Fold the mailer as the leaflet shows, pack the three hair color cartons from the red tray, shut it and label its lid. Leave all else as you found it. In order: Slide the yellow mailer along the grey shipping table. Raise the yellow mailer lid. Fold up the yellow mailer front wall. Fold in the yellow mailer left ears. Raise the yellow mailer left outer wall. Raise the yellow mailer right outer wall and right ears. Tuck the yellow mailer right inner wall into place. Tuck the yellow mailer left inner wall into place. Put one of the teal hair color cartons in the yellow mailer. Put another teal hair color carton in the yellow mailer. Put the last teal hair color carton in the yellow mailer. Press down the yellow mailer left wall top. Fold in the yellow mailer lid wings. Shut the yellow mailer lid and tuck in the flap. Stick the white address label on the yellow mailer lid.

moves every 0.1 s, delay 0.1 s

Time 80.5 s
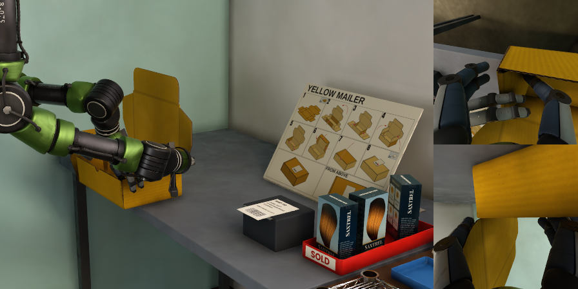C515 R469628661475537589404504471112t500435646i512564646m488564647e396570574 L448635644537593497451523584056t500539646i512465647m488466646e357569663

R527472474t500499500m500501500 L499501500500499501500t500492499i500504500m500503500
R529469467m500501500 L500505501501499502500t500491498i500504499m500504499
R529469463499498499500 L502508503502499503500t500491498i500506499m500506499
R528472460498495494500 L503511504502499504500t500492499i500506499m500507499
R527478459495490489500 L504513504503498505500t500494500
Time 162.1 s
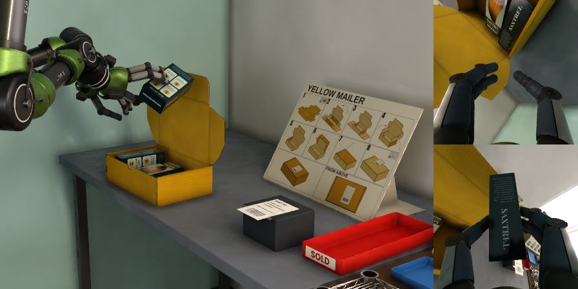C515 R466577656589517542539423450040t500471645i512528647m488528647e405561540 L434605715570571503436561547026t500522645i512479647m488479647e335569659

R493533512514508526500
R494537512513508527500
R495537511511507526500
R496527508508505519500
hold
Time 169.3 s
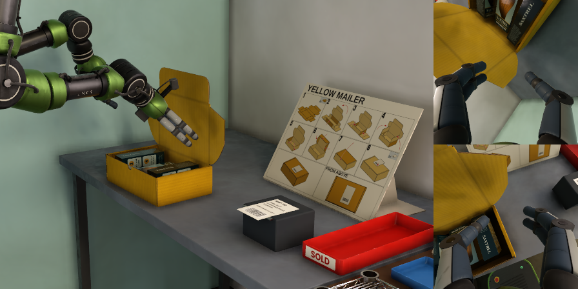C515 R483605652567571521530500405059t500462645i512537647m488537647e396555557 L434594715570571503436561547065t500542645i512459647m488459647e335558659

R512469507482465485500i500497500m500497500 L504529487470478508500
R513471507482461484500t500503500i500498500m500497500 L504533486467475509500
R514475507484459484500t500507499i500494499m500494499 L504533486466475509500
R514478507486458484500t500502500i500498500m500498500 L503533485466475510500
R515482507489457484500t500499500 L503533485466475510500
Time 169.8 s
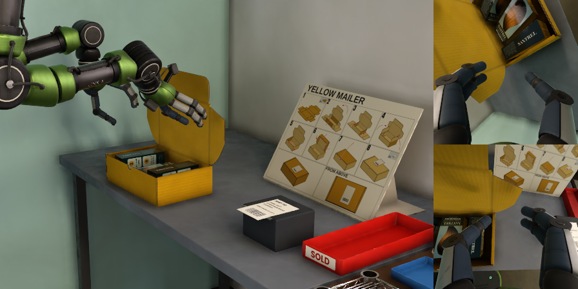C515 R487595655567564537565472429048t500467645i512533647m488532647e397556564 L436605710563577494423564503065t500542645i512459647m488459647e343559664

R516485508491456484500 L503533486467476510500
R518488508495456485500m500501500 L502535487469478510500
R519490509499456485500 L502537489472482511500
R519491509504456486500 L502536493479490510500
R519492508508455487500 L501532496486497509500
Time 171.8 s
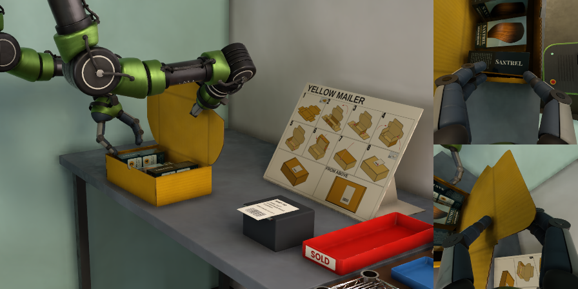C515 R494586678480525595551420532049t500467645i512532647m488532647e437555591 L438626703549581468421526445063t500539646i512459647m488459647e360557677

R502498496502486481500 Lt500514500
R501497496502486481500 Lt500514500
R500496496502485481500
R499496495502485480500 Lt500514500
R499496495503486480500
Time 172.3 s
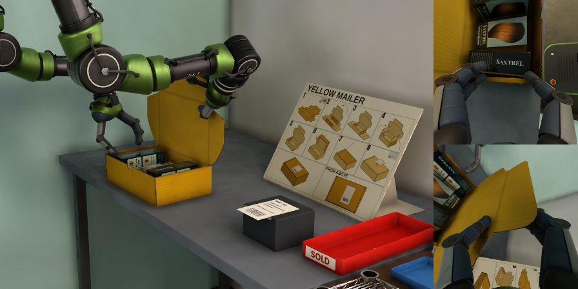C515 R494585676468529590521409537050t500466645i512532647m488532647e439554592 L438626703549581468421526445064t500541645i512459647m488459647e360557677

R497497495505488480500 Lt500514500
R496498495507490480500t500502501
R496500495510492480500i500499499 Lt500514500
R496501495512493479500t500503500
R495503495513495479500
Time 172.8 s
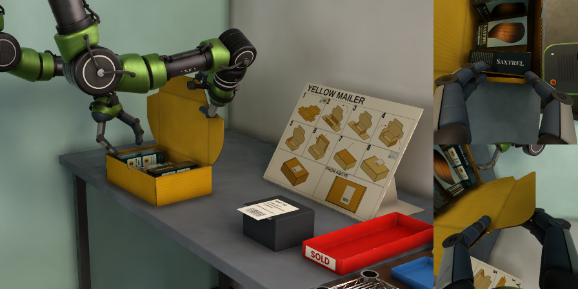C515 R493585674462533586490406531050t500465646i512533647m488532647e436555591 L438626703550581468421526444065t500541645i512459647m488459647e360557677

R495503495514496478500 Lt500515500
R495505495514498478500t500502499
R495506495514499477500
R496508495511499477500i500497499
R497509494508499476500t500499500
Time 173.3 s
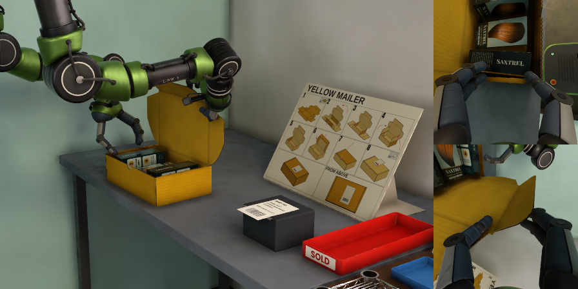C515 R491587672465528590462408514047t500469645i512534647m488532647e427557585 L438626703550581468421526444065t500541645i512459647m488459647e360557677

R498510494504499476500t500497501
R498512493501498476500t500495501i500496499 Lt500515500
R498518493499494479500t500493501i500495499
R497523494499491483500t500491501i500493499
R498527496497493490500t500491501
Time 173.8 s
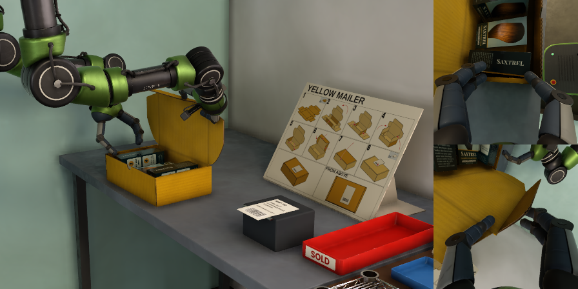C515 R489591670471532590435424507045t500472645i512536647m488532647e418558581 L438626703550581468421526444065t500541646i512459647m488459647e360557678

R499527497496497496500t500491501i500492499 Lt500516500
R500520499t500492501i500491499
R500509500
R500491502501503501500i500491500
R501476504504505504500t500502500i500497500m500498500
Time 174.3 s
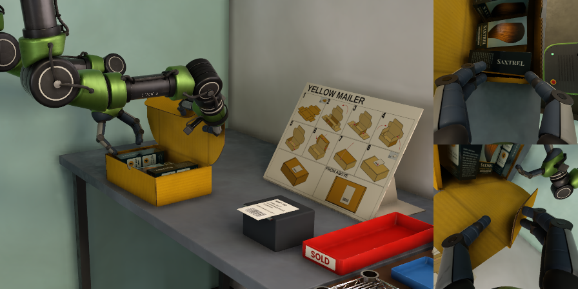C515 R489599669469538587429430506052t500464646i512534646m488532647e418558581 L438626703550581468421526445066t500542646i512459647m488459647e360557678

R501471505505506510500t500508499i500497500m500495499
R501474506504506516500
R501480507503505520500t500501500i500500499m500502500
R502485506501504522500i500501500
R504488503496502522500i500501500 Lt500514499
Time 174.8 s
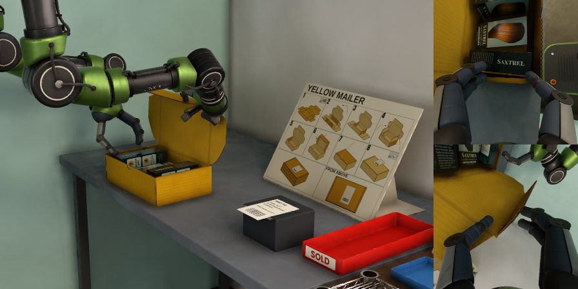C515 R490590670471530591441420507044t500470645i512532647m488529646e419558581 L438626703549581468421526445066t500542646i512459647m488459647e360557678

R506489499492501521500i500500501 L496507498
R509490493490500519500i500499500 L495498498505499496500
R510490489490500516500 L495488498507498493500
R508493489493500511500 L495487498507498493500t500512500
Lt500507500
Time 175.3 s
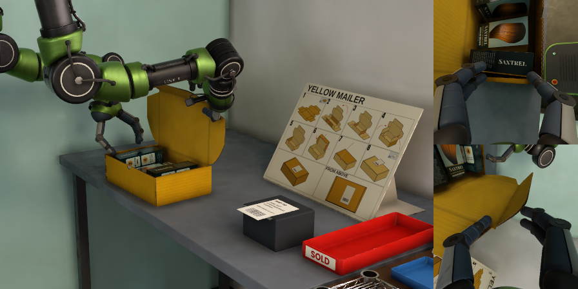C515 R493586669464528589466407516049t500467646i512533647m488532647e429557586 L438625703551581470422529444072t500549645i512459647m488459647e357557675

Lt500495501
L499498499t500489501
Lt500488500
hold
hold
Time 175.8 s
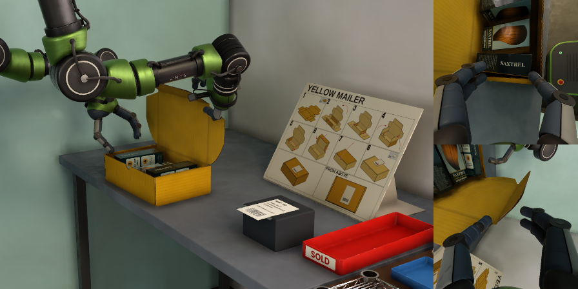C515 R494585668463529588471406519049t500467646i512532647m488532647e431557586 L437623703555579474424535445070t500546646i512459647m488459647e354558673

R508497483 L492485501496490496500t500498500
R515496469500501501500 L485471503492481492500
R514500467498508510500 L483463508487472490500
R505506475496515521500 L486464513484469489500
R498511484495521529500 L495472520481467489500
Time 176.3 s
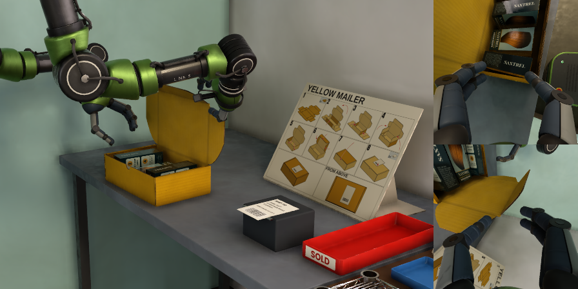C515 R497584662463529588472406519049t500467646i512532647m488532647e432556585 L435617704562575477433535434066t500542646i512459647m488459647e348559668

R494512489494524532500 L503479527480467489500
R492511489494525533500 L513488535478468489500
R490510488494525534500 L520494540478469490500
R490509487494524534500 L525499542479472491500
R489508486494524534500 L525503538482476492500
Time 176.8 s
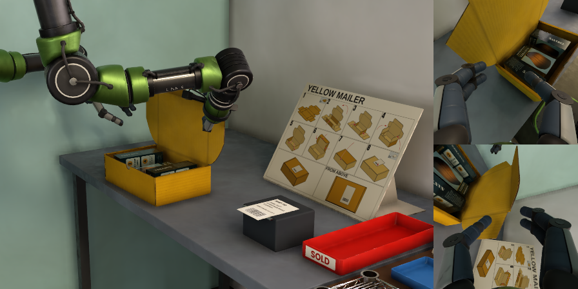C515 R497588655483524596524407528049t500467646i512532647m488532647e427557582 L437607716580559493480516403065t500542646i512459647m488459647e346559667

R489507486494524533500 L518503527488484494500
R489508486494524533500
R491509488495524533500 L502500504498497499500
R493511490495525533500
R497513493495525534500
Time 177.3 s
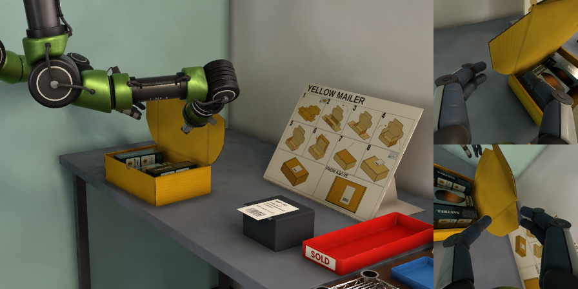C515 R493592650505529596572433517049t500467646i512532647m488532647e419558580 L444608727585553502502500400065t500542646i512459647m488459647e350558673

R501516496494525534500
R507521501494524534500
R512525505494524533500
R519529510494523532500
R522529512495521528500
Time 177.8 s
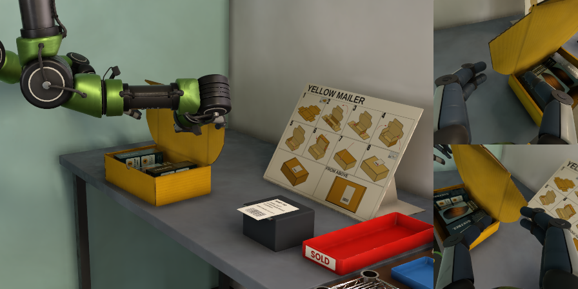C515 R495600649520543588596475490049t500467646i512532647m488532647e417558579 L444608727585553502502500400065t500542646i512459647m488459647e350558673

R517522509497515520500
R509512505
hold
hold
hold
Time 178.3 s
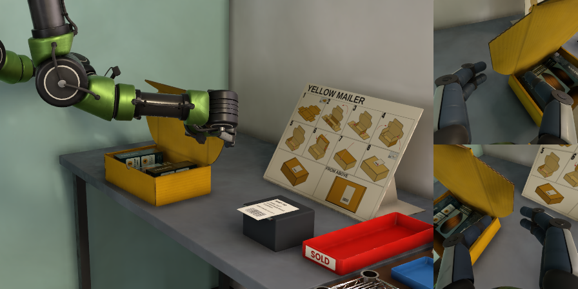C515 R501608652524553582596500472049t500467646i512532647m488532647e423558581 L444608727585553502502500400065t500542646i512459647m488459647e350558673

hold
R502498510495500506500t500492500i500508500m500508500 L508498503495500506500
R504497521491500511500 L516497505491499512500
R505495530488503514500t500493500m500507500 L523496505490496515500
R503496532488507512500 L526497502491493514500
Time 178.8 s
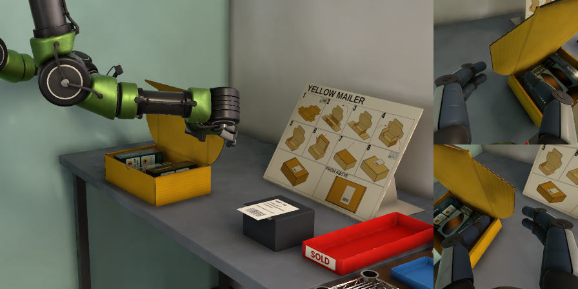C515 R502608655521557579596504472059t500462646i512537647m488537647e426558582 L446607727582557500503496400065t500542646i512459647m488459647e352558675

R499496531489513508500i500502500 L526497496495487512500
R494496528491517503500 L523496491499483509500
R490497519493520500500 L515496487502479507500
R487497510494522499500 L506496486503478506500
R487497504494523498500 L501497486503477505500
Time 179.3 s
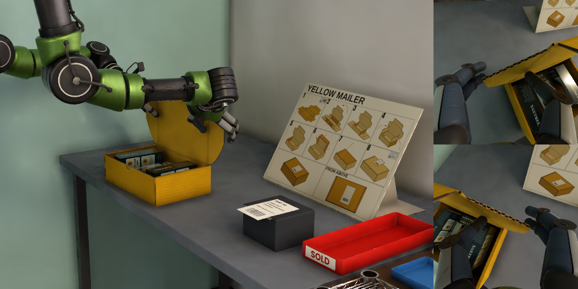C515 R502607667527571565589509454065t500459646i512541647m488540647e425558584 L456607727570571509522491403065t500542646i512459647m488459647e354558675

R487497502495523498500 L500497486503477505500
R487497503495523497500 L500498486503477504500
R485497504496523497500t500499500 L500497485504477503500m500503499
R483497506497523496500 L501497482505477501500m500505499
R480497508499522494500m500495500 L503497478506478500500t500497500i500502500m500503500
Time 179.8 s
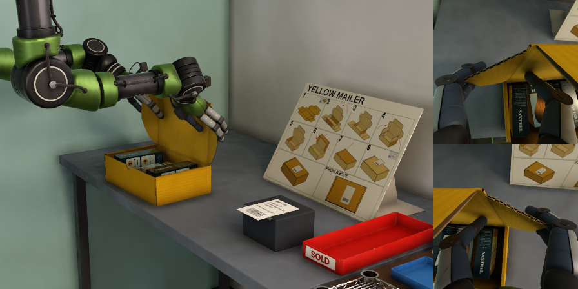C515 R497607668547575547569501428067t500459646i512541647m488544647e413559578 L456607722557575534552498415068t500542646i512459647m488454647e346559666

R476497512501518494500i500499500m500494500 L505497474506483498500t500494499i500506500m500504500
R473497514501512494500m500494500 L507497471505488497500t500501500i500501500m500504500
R473498515502507495500i500498500m500494500 L508498470504494497500m500505500
R475499515m500494500 L508499472503497498500
R482500510501501498500i500499500m500493500 L506500480m500506500
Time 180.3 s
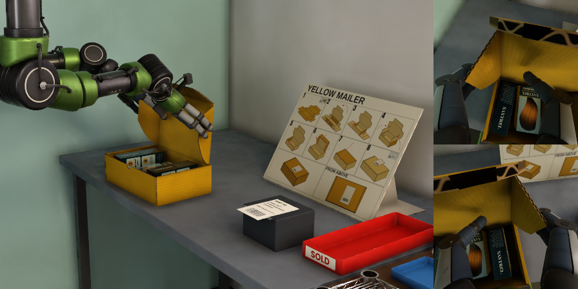C515 R489606672562571534550497414068t500458646i512541646m488543647e408558572 L458605712549571551571502429065t500540645i512460647m488456646e339558663

R491500503m500493500 L501500491
R508500489500498501500i500499500m500494499 L491500511499502501500m500506500
R522500475499495503500m500494499 L481500528498504502500i500502500m500506500
R525500465498489503500m500495499 L472501532498510502500
R519500463498483501500m500497500 L469501527499516502500
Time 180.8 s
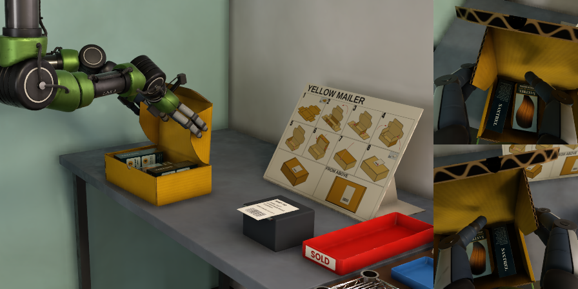C515 R487606672562571534551497414065t500458646i512541647m488539646e407558571 L457606711549571551570503429066t500542646i512459647m488460647e338558662

R510500468499479499500m500501500 L471500518501521501500m500501500
R506500474499477497500m500504501 L476499513503523500500m500497500
R504500480498477496500 L482499509505524500500
R504499484498477494500m500503500 L486499508506524500500
R504499487498477494500 L489499507506524501500
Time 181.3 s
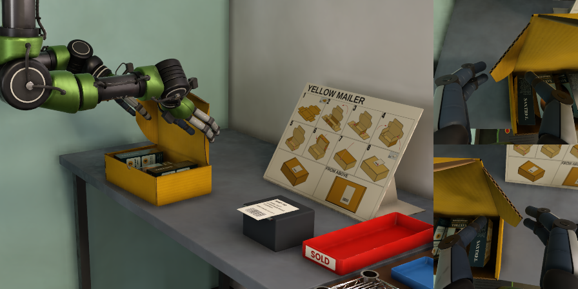C515 R493606660551571549573495432065t500458646i512541647m488539647e405558573 L446606720560571537548505412065t500542646i512459647m488461647e338558659

R504499487498477494500 L489499507506523501500m500499500
R504499487498477494500 L489500507506523501500
R505499488498477494500 L489499507507523500500
R505499489498477493500 L491499507507523500500
R506499492498477492500 L493498508508523499500
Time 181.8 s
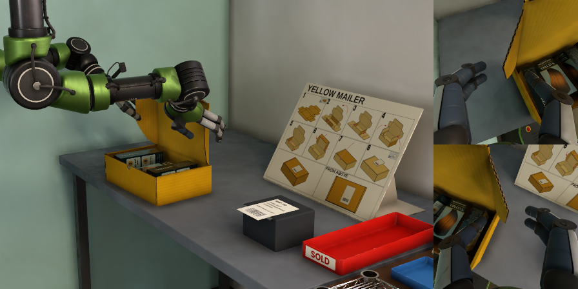C515 R494606655540568561589487456066t500458646i512541647m488540646e410559577 L443606722569569523520513403065t500542646i512459647m488460647e343559663

R507499494499477491500 L496498509509522499500
R508498496500478491500 L498498509509522498500
R509498497501478491500 L499499509509522497500
R509498497501478491500 L499498509509522497500
R509498497500478490500 L499498509509522497500
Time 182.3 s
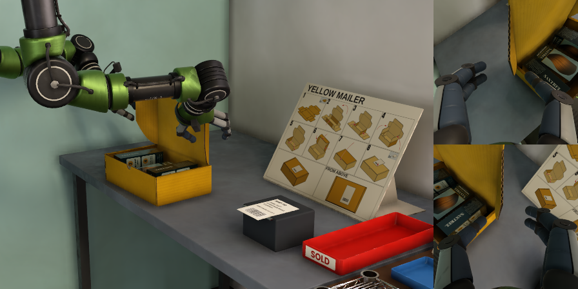C515 R497606653525565572596474490066t500458646i512541647m488540646e419558581 L441605726576565506485526405065t500542646i512459647m488460647e349558670

R508498497500478490500 L499498509509522497500
R508498497501478489500 L500498509509522497500
R508498498501479489500 L501498509510522496500
R510497503502479489500 L505498509509522495500
R510497508503479489500 L510498508509522494500
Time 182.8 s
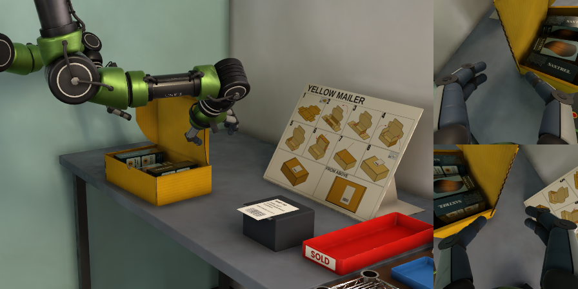C515 R501605652511561579590460519066t500458646i512541647m488540646e429557584 L441605729578561490459539418065t500542646i512459647m488460647e355557679

R511497512504479490500 L515497508509521493500
R511496514505479490500 L516496507509521493500
R509487515505480488500 L517487504511520492500
R506477516506482485500 L517476501513518490500
R502467517507483482500 L517467499515516489500
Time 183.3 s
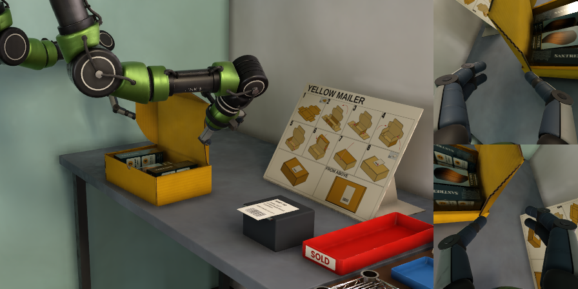C515 R505603657495556583573445541066t500458646i512541647m488540646e440554588 L447603732578556473441554440065t500542646i512459647m488460647e362554688

R501464516507485482500 L515464498515515489500
R500473512505489487500 L511473497511511492500
R500485506 L506485498506506495500
hold
hold
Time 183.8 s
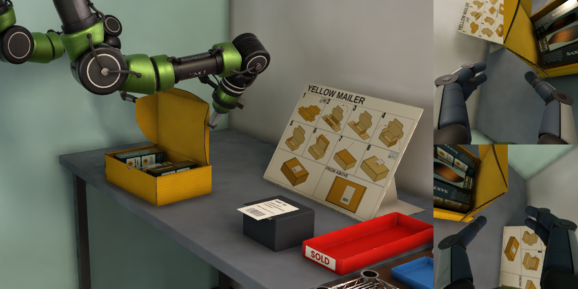C515 R506592663490551585551429548066t500458646i512541647m488540646e441554590 L453592732580551467440570462065t500542646i512459647m488460647e365554689

hold
hold
R499499499 L497499498
R499500500500499500500 L498499496499499500500
R497501504 L502501490498500501500
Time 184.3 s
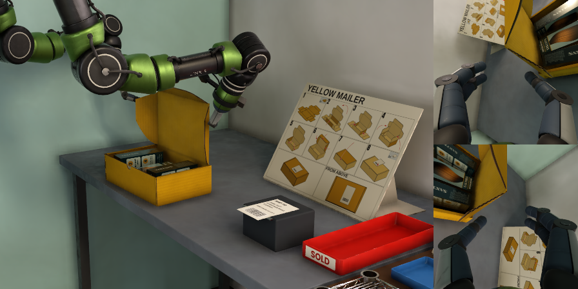C515 R506592663490551586551429548066t500458646i512541647m488540646e441554590 L453592732580550467440571462065t500542646i512459647m488460647e364554689

R492502509500498501500 L507503483498501502500
R486503512500498502500 L509504477498503502500
R481503513500497502500 L508504473498504501500
R477504512500496502500 L506504472498505500500
R475504511500495501500 L504504471499507499500
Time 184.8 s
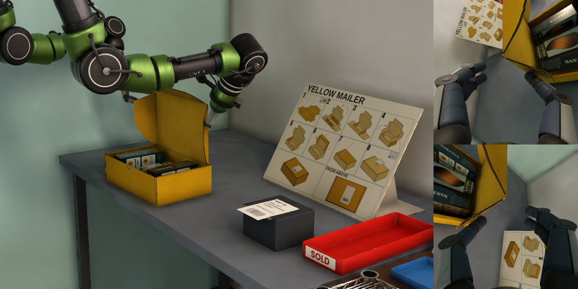C515 R503593666487551585551430550066t500458646i512541647m488540646e440554591 L455593725578551464438569462065t500542646i512459647m488460647e365554687

R474504505501492500500 L496505473501511497500
R474505500503489497500 L487506475504515494500
R474505494505486495500 L479507478506517491500
R474506488506484493500 L477507479508518489500t500499500
R475507484507483492500 L476509480510516487500
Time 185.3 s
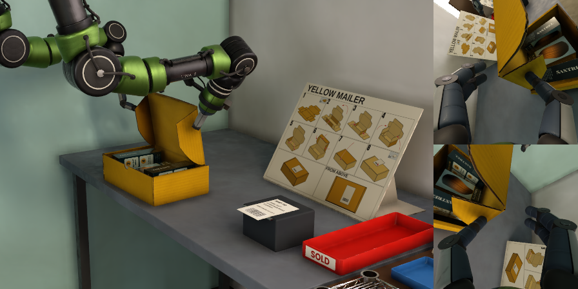C515 R493595668478550584543428554065t500458645i512541647m488540646e436555590 L453595715574549454436572474066t500542645i512459647m488460647e362555683

R476509483508483491500 L477511481512515485500
R477511483510484489500 L477513482513513484500
R478512483511486487500 L478515482513513484500
R478514483512487485500 L478518482514512484500
R479515484512488484500t500501500 L479520482515512484500
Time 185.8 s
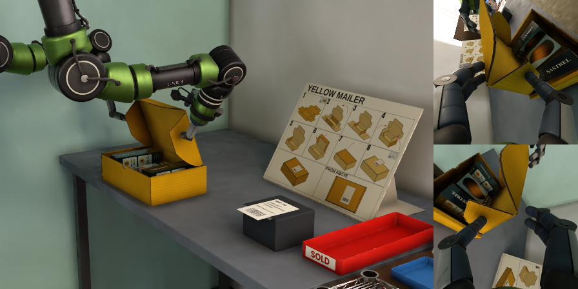C515 R483598662465544583519417552066t500458646i512541647m488540646e429557586 L444600707572542445450586500066t500542645i512458647m488460647e353558674

R480517484511489483500 L479522483516513485500i500503500
R480518484511489483500t500501500 L481524484516514487500
R482520485509488483500 L482526486516515488500i500505500
R483522486508487483500 L484527487516515489500
R485523487507486483500 L485528488516515489500i500506500
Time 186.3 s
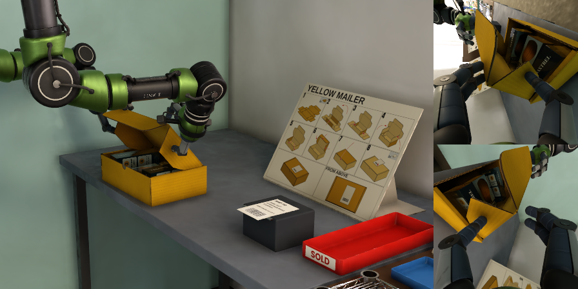C515 R475605655460540583491409539065t500458646i512541647m488540646e417558580 L436608701570539440471592527067t500542645i512456647m488460647e345559665

R486525488507486483500 L487528489516514489500i500507500
R488526489507486483500 L491521492512510492500i500508500
R489526490507487484500 Li500508500
R492518493505491488500 Li500508500
R495510496
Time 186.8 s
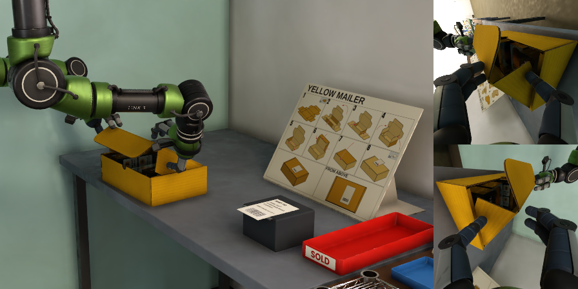C515 R469616651454542578462411525065t500458646i512541647m488540646e411559577 L431618697564542436489588547067t500543645i512457647m488460647e342558661

L500500500t500498500i500507499
hold
Ri500497500
hold
R500493497500503502500i500496500 Lt500497500
R502481491500509507500 Li500504499
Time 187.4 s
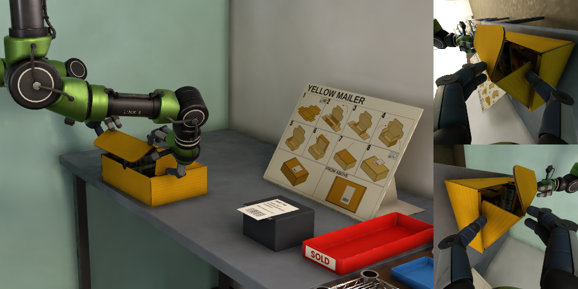C515 R468618650453542577456413521066t500458646i512543646m488540646e410559577 L431618697564543436489587548065t500543645i512461646m488460647e342558661

R507470490500517514500i500496500
R513464493499524523500i500499500 Li500504500
R516465499497528529500i500501500 Li500504500
R515468504495530533500
R510473507492529534500
